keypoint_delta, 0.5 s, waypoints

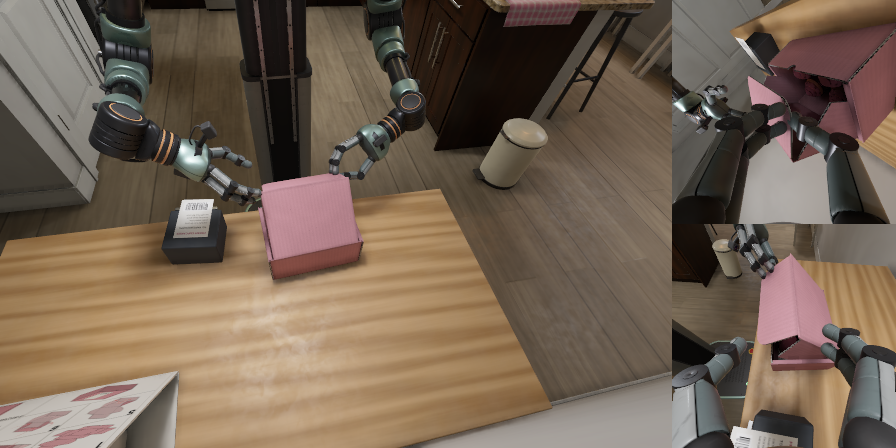R -151 512 478, 77 61 17, 27 -8 -96, 84, tips 0 -51 145, 12 50 147, -12 50 146. L 39 562 562, -75 36 -55, 63 65 -42, 0, tips 0 12 146, 12 -6 146, -12 -3 145. Base. Camera 1506, 5 81 59, 100 -6 0

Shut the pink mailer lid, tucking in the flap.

R565505520499507495503492489t500500500i500500500m500500500 L500500501503501499502502499t500472483i500518492m500512494 B500500500
